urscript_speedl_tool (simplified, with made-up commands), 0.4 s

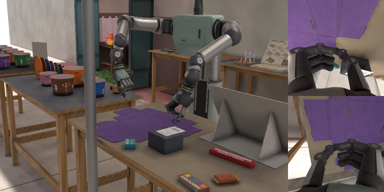R -111 503 1946, 19 97 -16, 72 -25 -65, 0, tips 0 0 145, 23 11 108, 0 12 108, -23 11 108. L 158 550 1634, -36 93 -10, 65 17 -74, 0, tips 0 0 145, 23 -11 108, 0 -11 108, -23 -11 108. Base. Camera 625, 0 25 97, 100 -1 0

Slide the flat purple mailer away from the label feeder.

right: speedl(in_tool([-0.107, -0.091, 0.173, -0.36, -0.04, 0.14]), a=5)
right: rq_move(255)
right: set_thumb([0.000, 0.000, 0.000])
right: set_index([0.000, 0.000, 0.000])
right: set_middle([0.000, 0.000, 0.000])
right: set_ring([0.000, 0.000, 0.000])
left: speedl(in_tool([-0.011, 0.044, 0.075, 0.00, 0.00, 0.00]), a=5)
left: rq_move(255)
left: set_thumb([0.000, 0.000, 0.000])
left: set_index([0.000, 0.000, 0.000])
left: set_middle([0.000, 0.000, 0.000])
left: set_ring([0.000, 0.000, 0.000])
set_base([0.000, 0.000, 0.000])
